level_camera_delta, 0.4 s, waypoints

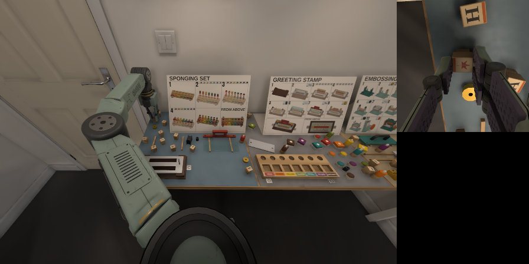R -262 499 611, 0 100 0, 100 0 -6, 23. Base. Head 0 46. Camera 539, 0 72 70, 100 0 0

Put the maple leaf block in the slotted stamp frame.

R502424488500495500496
